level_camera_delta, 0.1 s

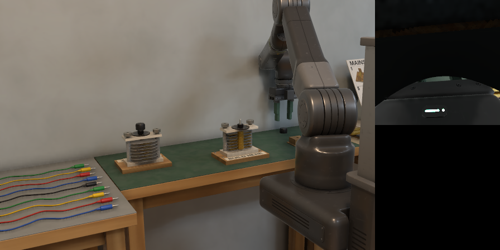R 365 429 1770, 0 100 -1, 91 1 41, 46. Base. Camera 494, -1 25 97, 100 3 0

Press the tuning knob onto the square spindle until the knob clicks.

R500511500500500500500
